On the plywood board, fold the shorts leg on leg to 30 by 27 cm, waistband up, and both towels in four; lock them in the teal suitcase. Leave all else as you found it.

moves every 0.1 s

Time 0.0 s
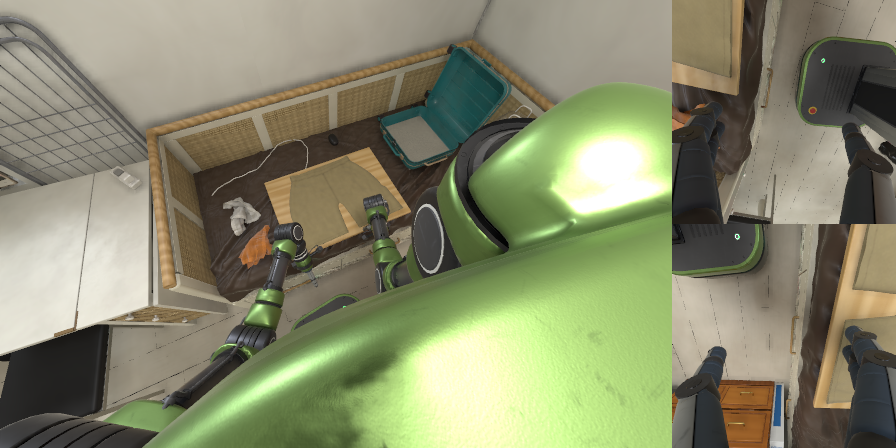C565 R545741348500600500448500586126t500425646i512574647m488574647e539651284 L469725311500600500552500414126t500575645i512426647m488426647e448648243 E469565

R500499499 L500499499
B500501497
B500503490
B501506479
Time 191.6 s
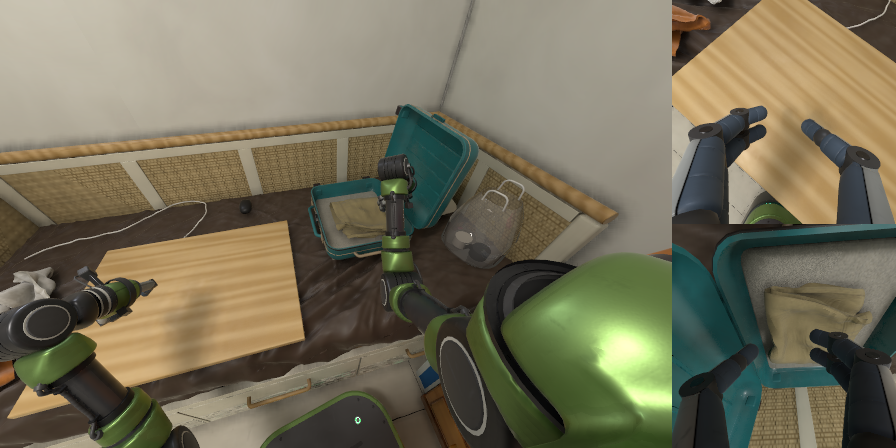C544 R549637420490594533405500470056t500463646i512536646m488536647e542637328 L371632316456582536563500578038t500528645i512473647m488473646e421654245 E476544

R445499503500494501500 B500490475
R444499502500493500500 B500490475
R444499501500493500500 B500490475
R444499500500493500500 B500490475
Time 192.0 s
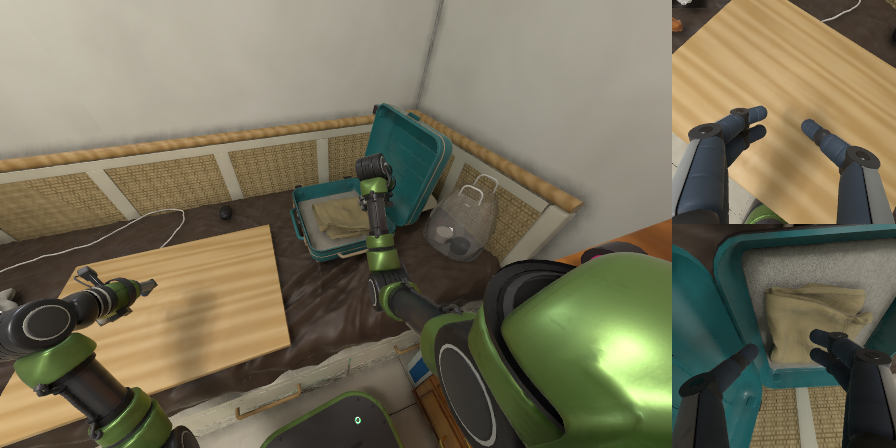C544 R535638420489594532406500465056t500463646i512536646m488536647e535637327 L373633320457582538566500575038t500528645i512473647m488473646e420656246 E476544

R444498498500494501500 B500490475
R445499498500494500500 B500490475
R446500497500494500500 B500491475
R448499496501493500500 B500491476
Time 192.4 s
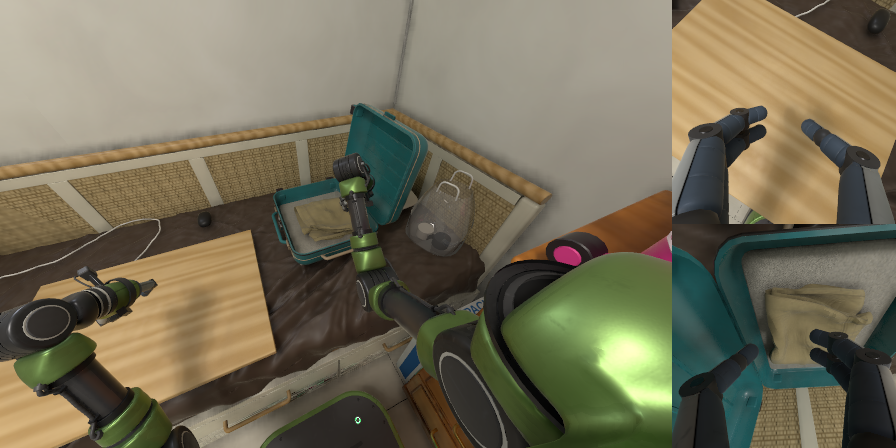C544 R518640418486594531409500459056t500463646i512536646m488536647e528637326 L375635319457582538565500576038t500528645i512473647m488473646e421658245 E476544

R449499496500494501500 B500491477
R451499495500494501500 B500491478
R454499495500494501500 B501492479
R456499494500495500500 B500493480
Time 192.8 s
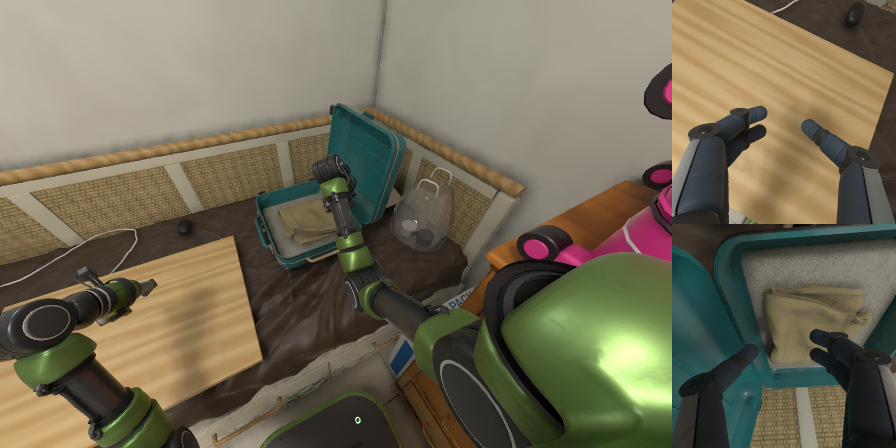C544 R499631418483594530413500451056t500463646i512536646m488536647e520627326 L373626317456582537564500577038t500528645i512473647m488473646e421649244 E476544

R459499494500495500500 B500493482
R462499493500496500500 B500493483
R465499493500496500500 B500494485
R469500494500496500500 B500495486
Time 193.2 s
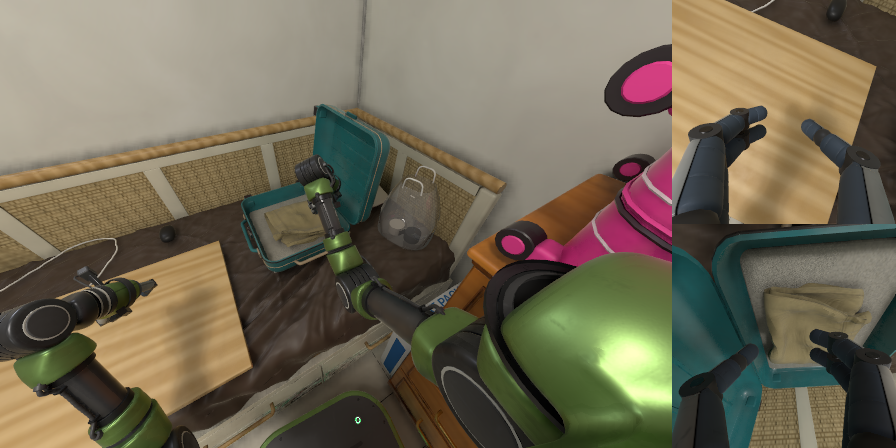C544 R487635421483594529414500448056t500463646i512536646m488536647e514628330 L373630324457582538565500576038t500528645i512473647m488473646e420652250 E476544

R472499494500496500500 B500495487
R476498494 B500496489
R480499495500497501500 B500496491
R483499496 B500497493
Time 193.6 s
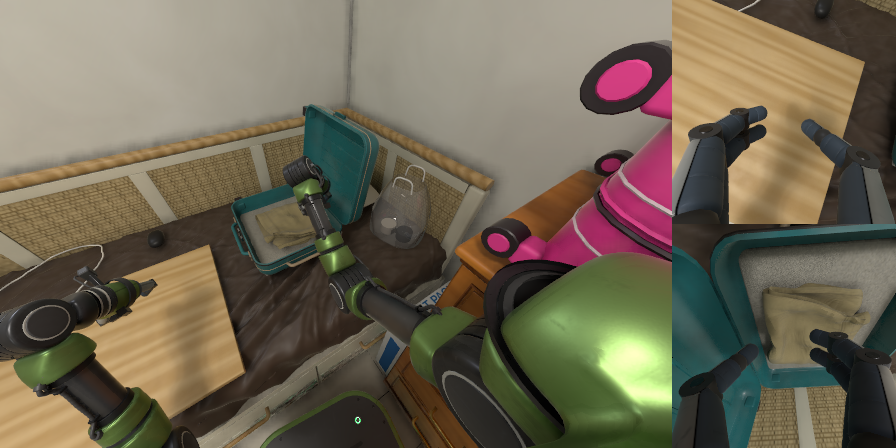C545 R474636414481594528417500445056t500463646i512536646m488536647e506628324 L369631317457582537565500576038t500528645i512473647m488473646e417654244 E476544

R487499497 B500498495
R492499498500499500500 B500499497
R495499498
hold
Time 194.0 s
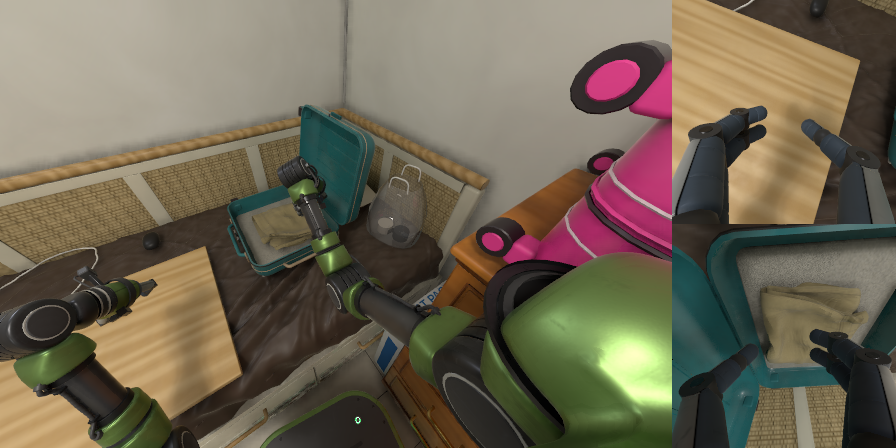C545 R470636413481594528418500443056t500463646i512536646m488536647e504628324 L369631317457582537564500576038t500528645i512473647m488473646e417654244 E476544

hold
hold
hold
R501507502499500500500
R501515505498500501500
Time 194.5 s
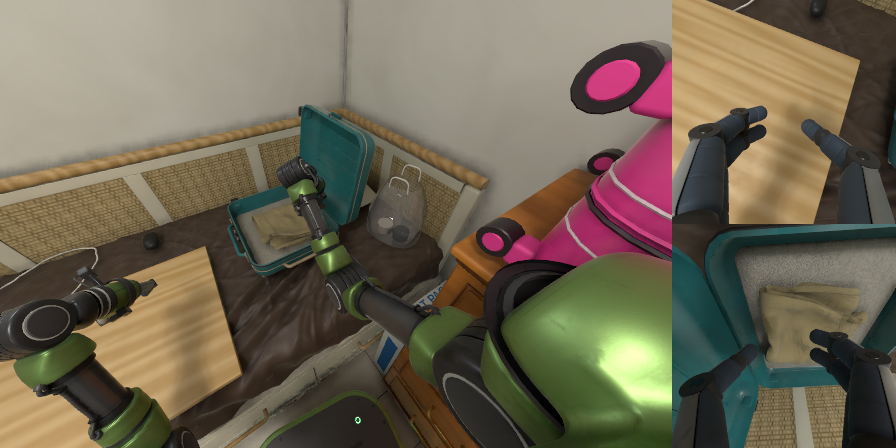C545 R470636413481594527418500443056t500463646i512536646m488536647e504628324 L369631317457582537564500576038t500528645i512473647m488473646e417654244 E476544

R501525508
R501530510497499501500
R502536510497499501500
R501538511496499502500
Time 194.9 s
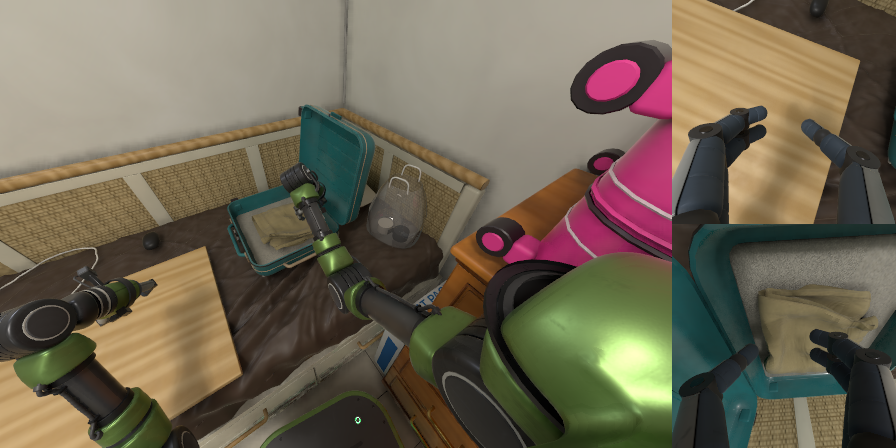C545 R470644416480595525418498443056t500463646i512536646m488536647e506628325 L369631317457582537564500576038t500528645i512473647m488473646e417654244 E476544

R501541510496499502500
R500541509496499502500
R500540508
R500537506498500501500
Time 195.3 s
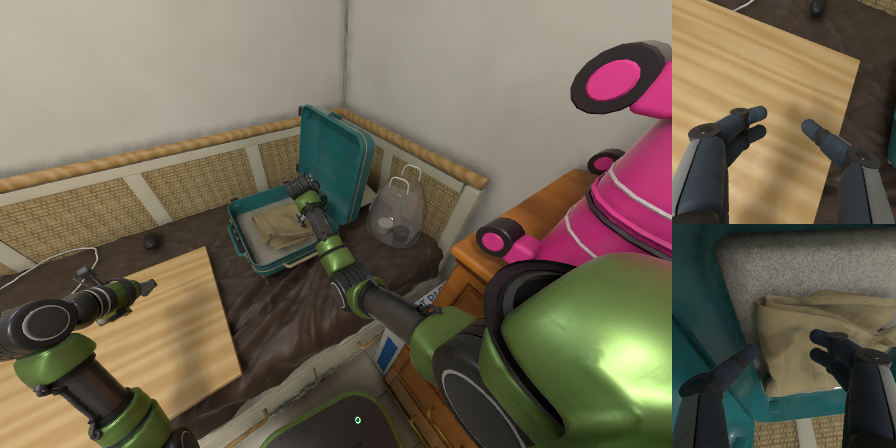C545 R470659419478595520419493442056t500463646i512536646m488536647e507629325 L369631317457582537564500576038t500528645i512473647m488473646e417654244 E476544

R500533505
R500528504499500500500
R501519502
hold
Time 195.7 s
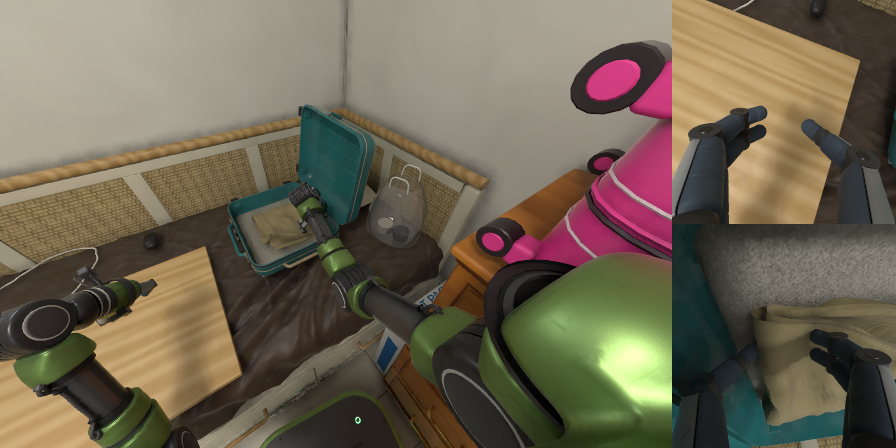C545 R470668421478596518419492442056t500463646i512536646m488536647e508629325 L369631317457582537564500576038t500528645i512473647m488473646e417654244 E476544

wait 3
Ri500499500
hold
hold
R500500500
hold
Ri500499501
R501499500
hold
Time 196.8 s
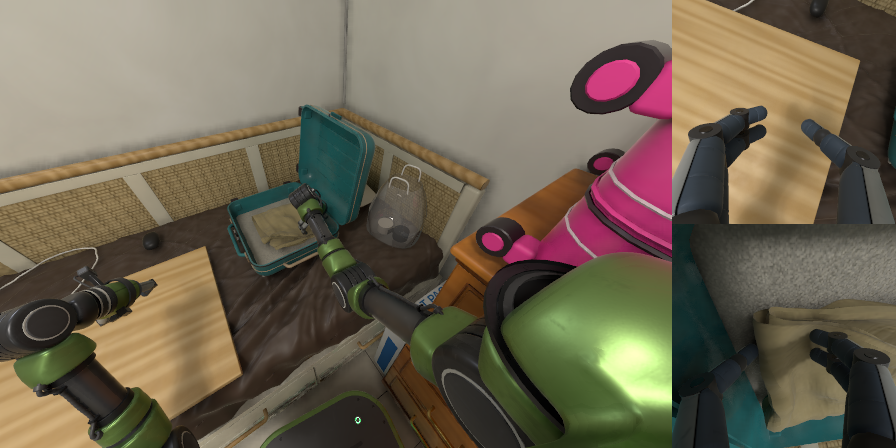C545 R470669421478596518419492442056t500463646i512536647m488536647e508629325 L369631317457582537564500576038t500528645i512473647m488473646e417654244 E476544

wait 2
R500501500
Ri500498499
R500502499
hold
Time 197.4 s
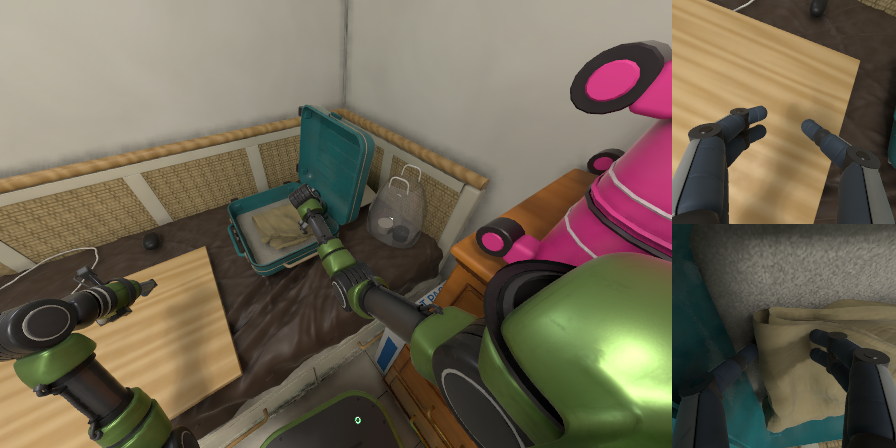C545 R470670421477596518419492442056t500463646i512535647m488536647e508629325 L369631317457582537564500576038t500528645i512473647m488473646e417654244 E476544

hold
R501501500i500499500
hold
R501502500
R501501499500500500500
hold
R501501499
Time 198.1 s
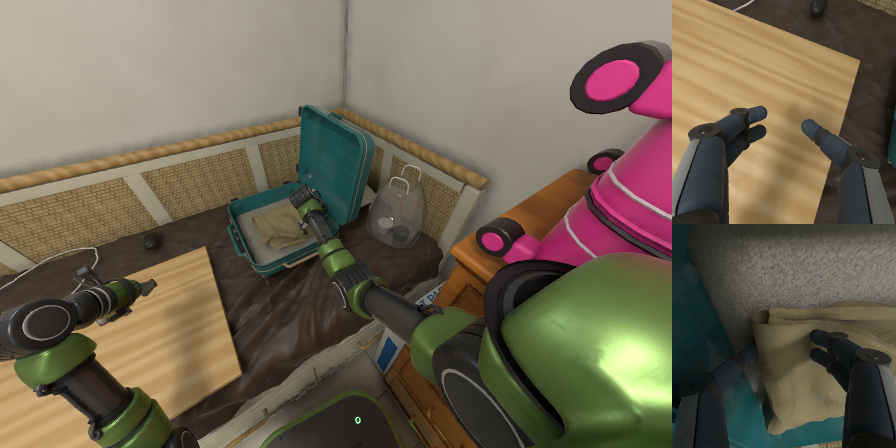C544 R473669420477596518419492442056t500463646i512536646m488536647e511628324 L372630316457582537564500576038t500528645i512473647m488473646e419653243 E476544

hold
hold
R500502500
hold
Ri500499501
R501501499
hold
R501502499500500500500
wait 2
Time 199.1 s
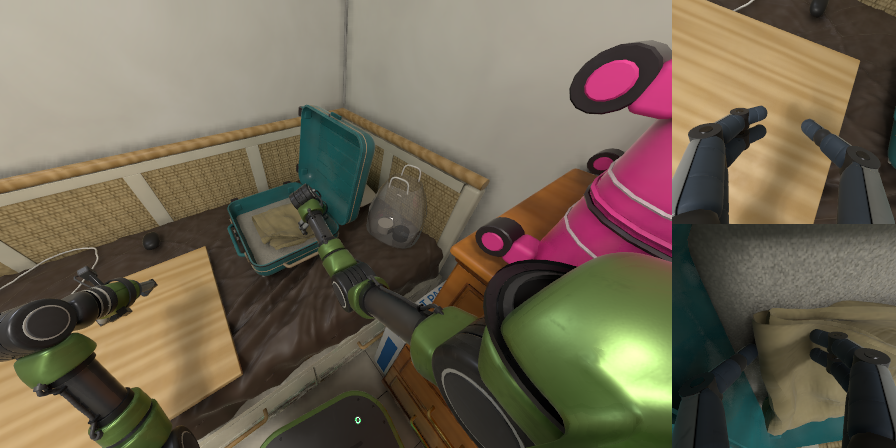C544 R473669420477596518419491442056t500463646i512536647m488536647e511628325 L372630316457582537564500576038t500528645i512473647m488473646e419653243 E476544

Rt500504500i500495500m500496500
R500501499t500505500m500495500
Rt500505500m500495500
R499502498t500505500i500495500m500495500
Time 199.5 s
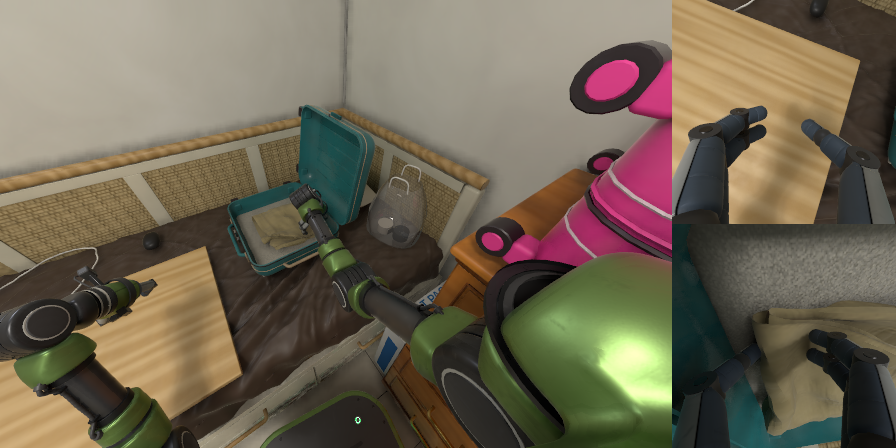C544 R473669420477596517419491442049t500467646i512535647m488532647e511628325 L372630316457582537564499576038t500528645i512473647m488473646e419653243 E476544

Rt500505500i500495500m500495500
R499502498t500505500i500495500m500495500
R499502498t500505500i500499500m500495500
Rt500505500m500495500
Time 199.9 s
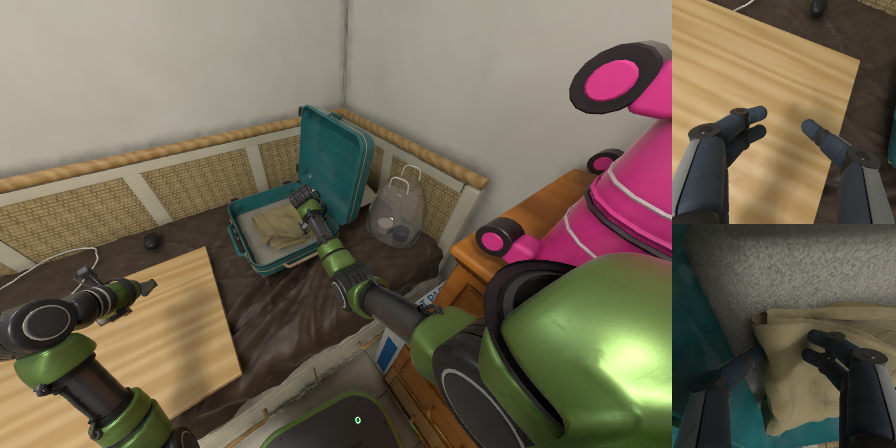C544 R472669420477596517419491442040t500473646i512533647m488526647e511628324 L372630316457582537564499576038t500528645i512473647m488473646e419653243 E476544

R499502498t500505500m500495500
Rt500505500i500501500m500495500
R498502498t500505500m500495500
Rt500506500m500495500
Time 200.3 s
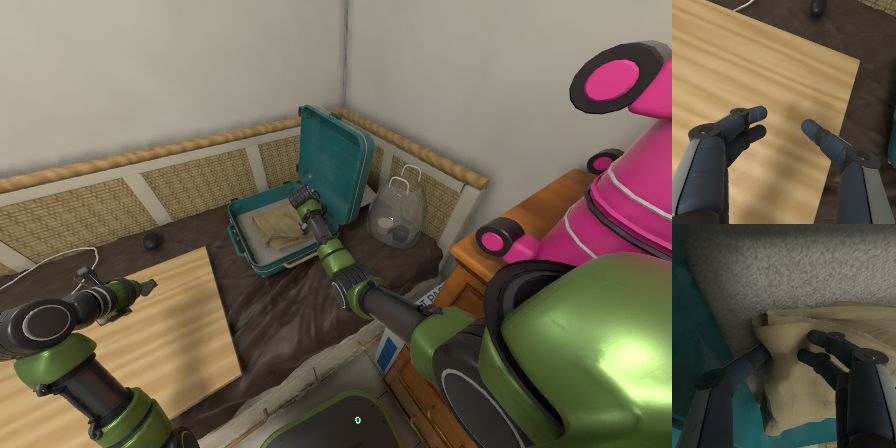C544 R472669420477596518419491442032t500478646i512533646m488521647e511628324 L372630316457582537564500576038t500528645i512473647m488473646e419653243 E476544

R498502498t500506500m500495500
Rt500506500m500495500
R498502498t500506500m500494500
Rt500506500m500494500
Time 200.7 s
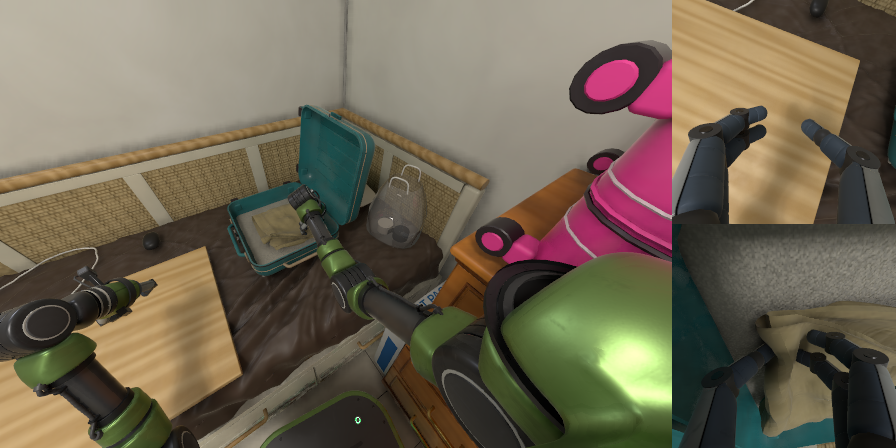C544 R471669419477596518419491442024t500484646i512533646m488517647e510628324 L372630316457582537564500576038t500528645i512473647m488473646e419653243 E476544

R498502498t500506499m500494499
Rt500507499m500493499
R498502497t500507499m500492499
Rt500502499
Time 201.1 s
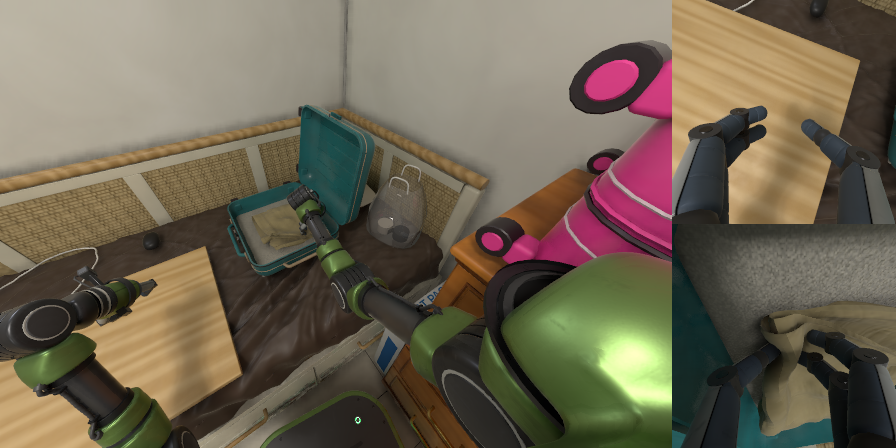C544 R471669419477596518419491442019t500488646i512533646m488515648e510628324 L372630316457582537564500576038t500528645i512473647m488473646e419653243 E476544

Rt500506497i500496500m500493497
R499502498t500517491i500487498m500485493
R499502498t500527485i500479495m500478489
R499502498t500527484i500479494m500477488
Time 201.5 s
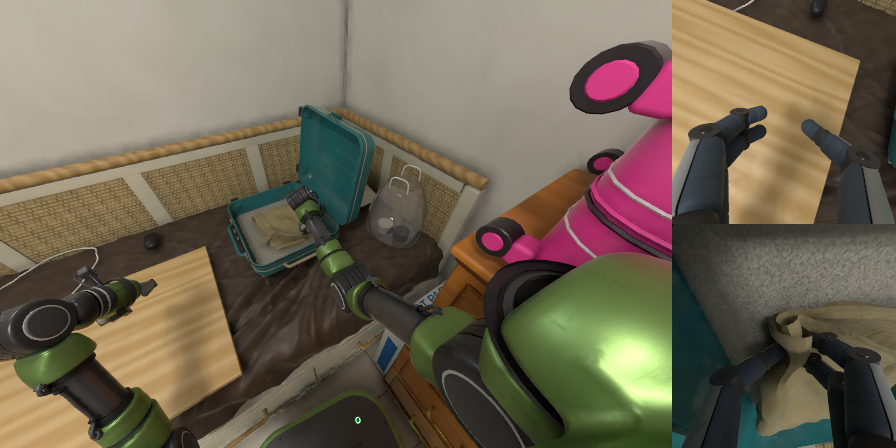C544 R470669419477596518419491442006t500495643i512523644m488512646e510628324 L372630316457582537564499576038t500528645i512473647m488473646e419653243 E476544

Rt500523486
R500502499m500476489
Rt500522487i500487496
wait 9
R500497498500499499500 L502496500501505507500t500508500i500491500m500491500
R499493498501499499500 L504494501501509515500t500511500i500489500m500489500
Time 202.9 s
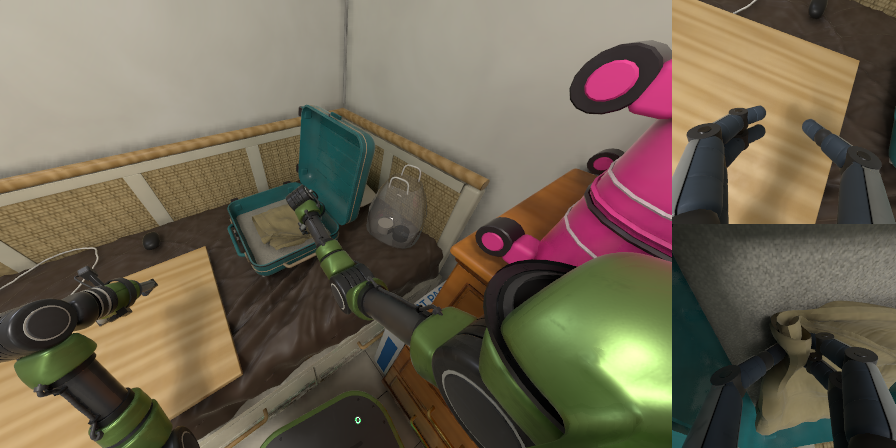C544 R470669418477596518419492441004t500495642i512521644m488513647e510628324 L372630316455581539566501575045t500531645i512470647m488470646e420653243 E476544

R498488497501499498500 L505491502502513521500
R497485497502499498500t500522487m500475488 L506490503502515523500
R497483497502498497500 L506490503502516524500
R497481497 L506490504501516525500
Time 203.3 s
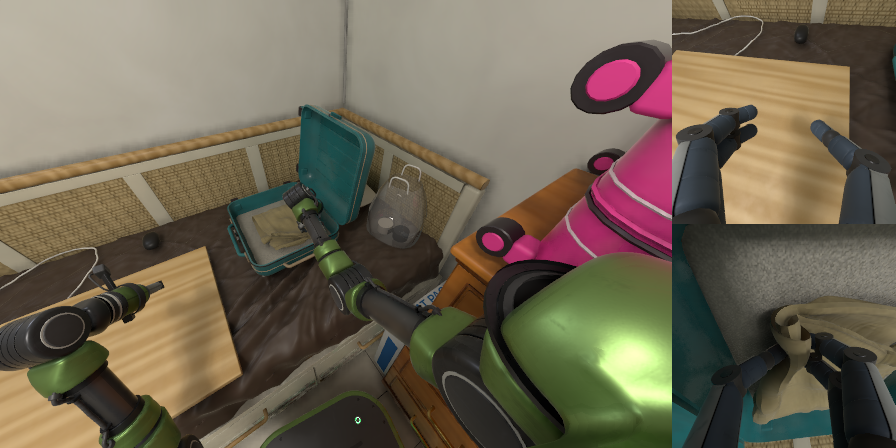C545 R466665419479596519420495440003t500496642i512520644m488513647e506629324 L370627318443567548575518564059t500539645i512463647m488463646e421656241 E476544

R497480497502498498500 L506490504501516525500
R497479498502498498500 L506490505501516526500
R497478497502498497500 L507490505501517526500
R497478497502498497500 L507490505501517526500
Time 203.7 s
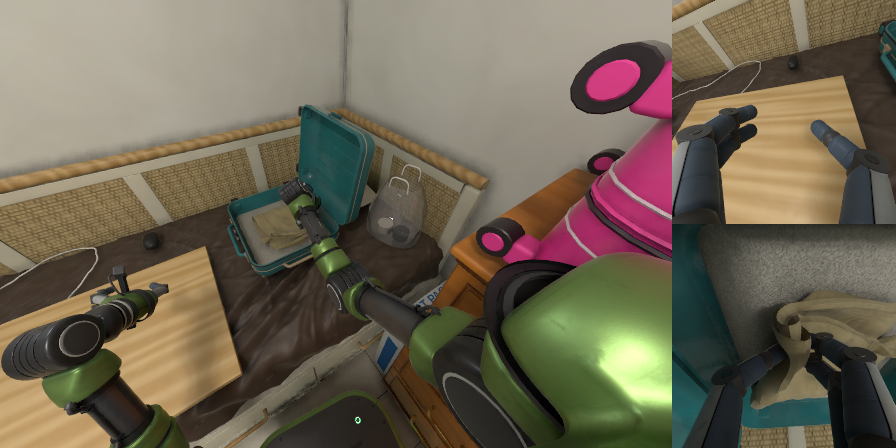C545 R465659418481596521421498438003t500496642i512520644m488513647e505628324 L372624320437549560577539550059t500539645i512463647m488463646e425657237 E476544

R497477497502498497500 L506490506500517527500
R497476497503498497500 L506490507500517527500
R497475497503498497500 L507490508500518528500
R497474498503497497500 L507490508500518528500
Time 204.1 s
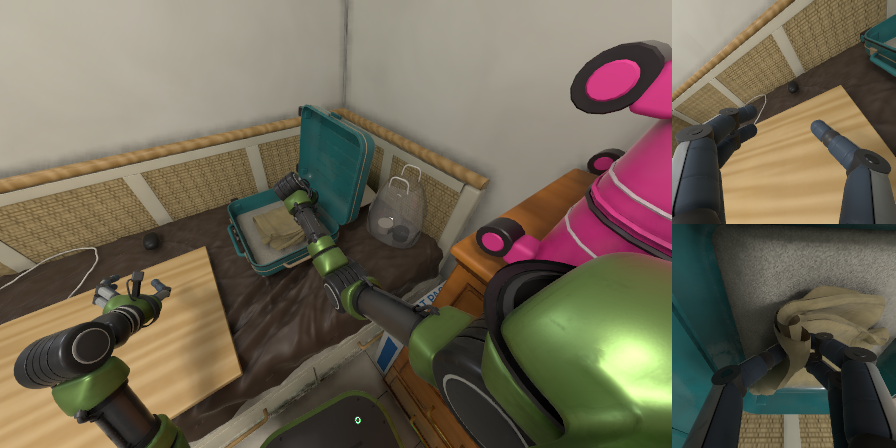C545 R464652417484596523423502436003t500496642i512520644m488513647e503627324 L373620323437529572570562535059t500539645i512463647m488463646e429659233 E476544

R498474498503497496500 L508491508499518528500
R499474498503497496500i500487496 L508490509499518528500
R500474498503496497500 L508491509499518529500
R500474499503494497500m500474488 L508491510498518529500
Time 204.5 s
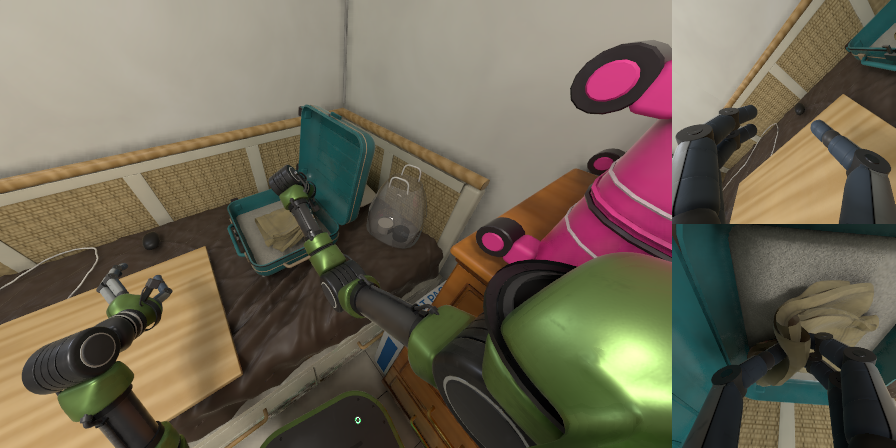C545 R464644417487596525426507433003t500496642i512520644m488513647e501626324 L376617326447512584553582522059t500539645i512463647m488463646e431659230 E476544

R501473499503492498500 L508491510498518529500
R500472499503491498500 L508490511498519529500
R501472499503491498500 L507490511498519529500
R501472499503490498500 L508490511497519530500
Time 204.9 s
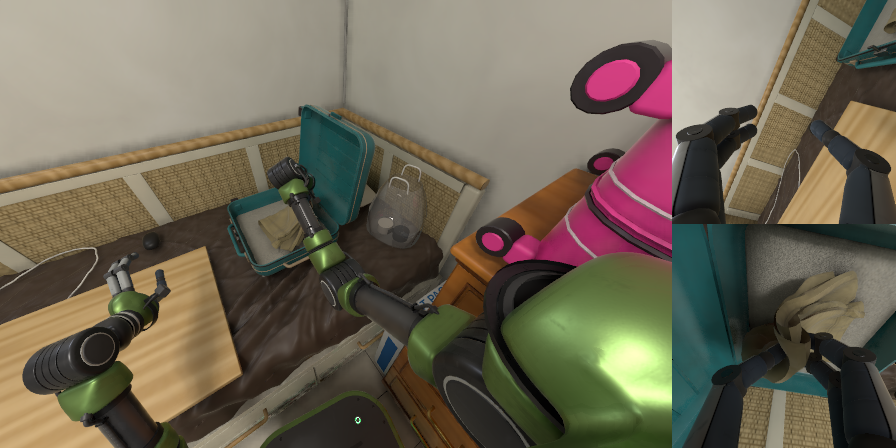C545 R464635417487595527433511427003t500496642i512520644m488513647e501625325 L379614330464500593528595511059t500539645i512463647m488463646e431659229 E476544

R501472499503490497500 L508491511497518530500
R501472499503490497500 L508491512496518530500
R501472499503490498500 L508491513496518530500
R501472499503490498500 L508490513496518530500
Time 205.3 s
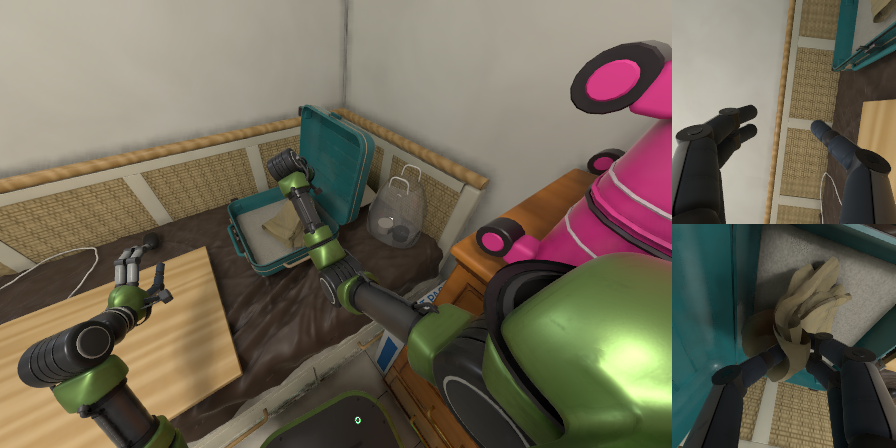C545 R464627417486595528442515420003t500496642i512520644m488513647e500623326 L382611335484495599496600505059t500539645i512463647m488463646e429659232 E476544

R501472499503490498500 L509490514496518530500
R501472499503490498500 L510490515495518530500
R501473499504491498500t500522487 L511491516495518530500
R501473499504491498500 L511491517494518530500
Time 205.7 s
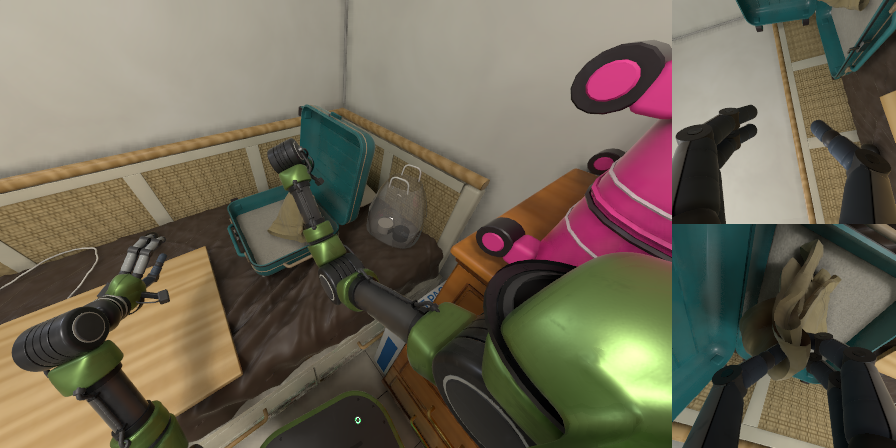C545 R464618417485594530451519415003t500497642i512520644m488514648e500622327 L385608340506498600464593504059t500539645i512463647m488463646e425657237 E476544

R501474499503491498500m500473487 L511491517494518530500
R501474499503490498500i500487496 L511490518494517530500
R502475499503491498500 L511490519494517529500
R502475499503491498500t500522486 L512490520494517529500
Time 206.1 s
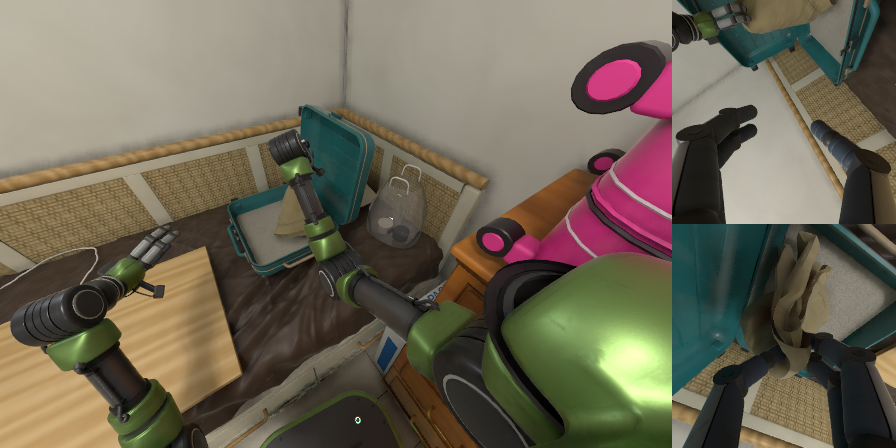C545 R464611417485594531461523411003t500497642i512520644m488514648e500620329 L389606346524510597437577507059t500539645i512463647m488463646e420654245 E476544

R502475499503491498500 L513490521494516529500
R502476499503491498500 L513490521494516529500
R502478499503492498500 L514491521493516529500
R502478499503492498500 L514491521493516528500
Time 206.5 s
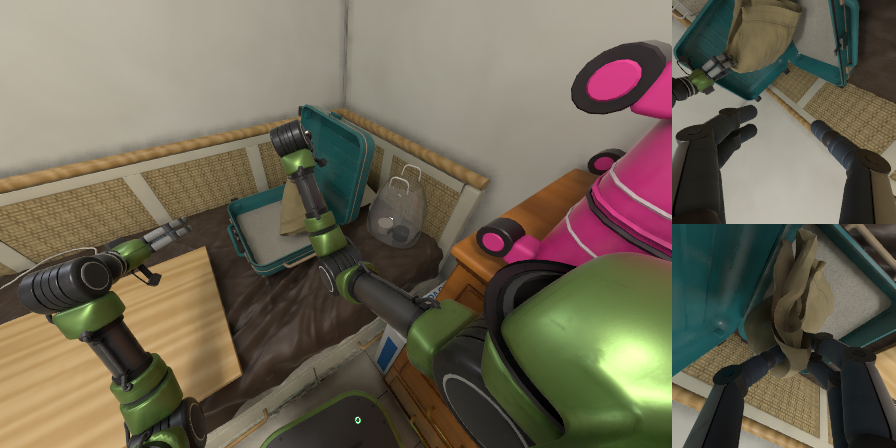C545 R464604417484593533470527409003t500497642i512520644m488514648e500618330 L393604353535526590418555516059t500539645i512463647m488463646e416649255 E476544

R501478499503492498500 L514491522492515528500
R501479499503492499500 L514491522493515528500
R501481499502493499500 L514491523492514527500
R502482499502493499500 L515491523493514527500
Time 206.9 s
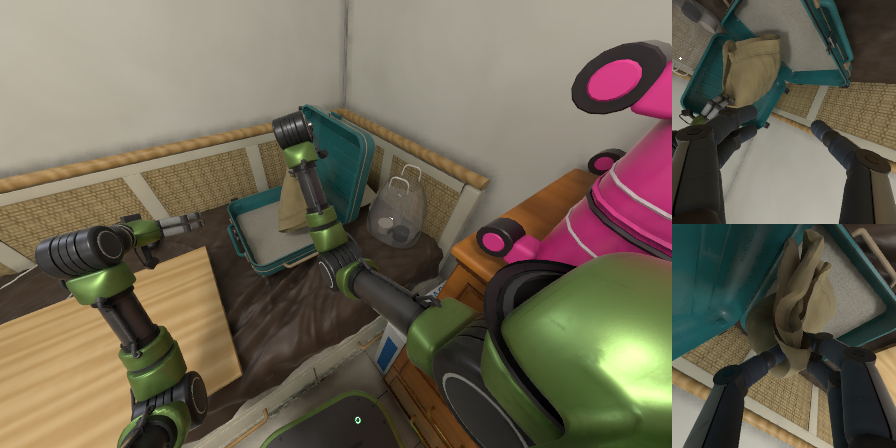C545 R465598417483593534478530407003t500497642i512520644m488514648e500615332 L398602360538545581408530527059t500539645i512463647m488463646e415643266 E476544

R502482499502493499500 L515492523492514526500
R502482499502493499500 L515492523492513526500
R502483499502494499500 L516492523492513526500
R502485499502495498500 L516493523492513526500
